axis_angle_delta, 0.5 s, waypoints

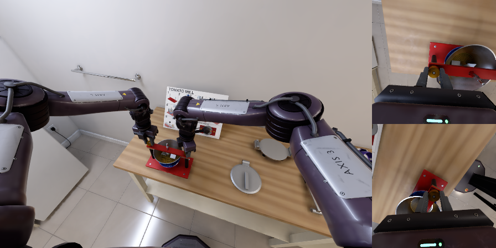R 508 30 162, 0 0 -100, -93 -37 0, 28. L 555 235 162, 0 0 -100, -20 -98 0, 27. Base. Head 4 45. Camera 140 8 732, 70 5 -71, 7 -100 0

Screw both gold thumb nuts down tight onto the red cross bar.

right position: 0.0 0.0 -0.1; rotation: 0.00 0.00 -1.00 61.0; gripper: 2.1
left position: -0.1 0.0 0.0; rotation: 0.00 0.00 -1.00 59.0; gripper: 2.1
base: 0.0 0.0 0.0
